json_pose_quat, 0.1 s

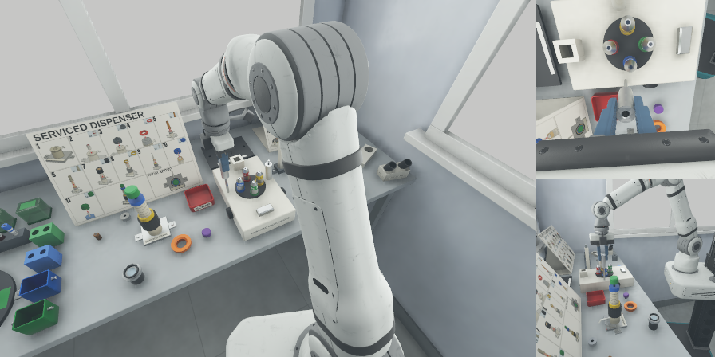R 547 211 1035, -1 0 -100, -94 -35 1, 22. Base. Camera 4 141 1525, 69 -8 -72, -11 -99 0
{"arm": {"position": [0.547, 0.211, 1.035], "rotation": [0.003, 0.822, -0.570, -0.001], "gripper": 0.022}, "base": [0.000, 0.000, 0.000]}

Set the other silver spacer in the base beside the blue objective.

{"arm": {"position": [0.547, 0.211, 1.025], "gripper": 0.000}}
